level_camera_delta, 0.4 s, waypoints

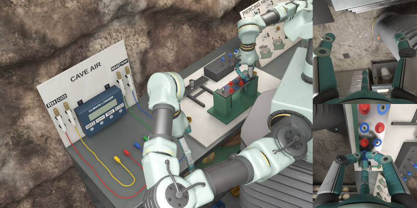R 250 1004 1214, 0 100 0, -17 0 99, 6, tips 0 -12 146, 9 5 146, -10 6 146. L -57 813 685, 0 100 0, 50 0 86, 142, tips 0 82 147, 71 -41 147, -71 -41 147. Base. Camera 1159, -10 67 73, 99 14 0

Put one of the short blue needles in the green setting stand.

R500507499500500500494t500512493i485492490m515492490 L500500500500500500500 B500500500
